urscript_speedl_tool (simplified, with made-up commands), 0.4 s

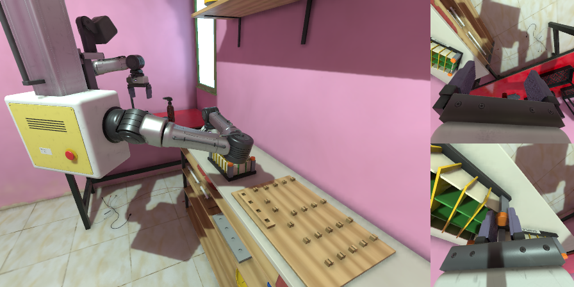R -26 465 999, 0 100 -1, -97 0 23, 24. L -415 220 1134, 0 100 0, -97 0 25, 94. Base. Camera 557, 0 41 91, 100 1 0

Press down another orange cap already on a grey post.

right: speedl(in_tool([0.001, 0.000, 0.008, 0.00, 0.00, 0.00]), a=5)
right: rq_move(141)
left: speedl(in_tool([0.000, 0.000, 0.000, 0.00, 0.00, 0.00]), a=5)
left: rq_move(0)
set_base([0.000, 0.000, 0.000])
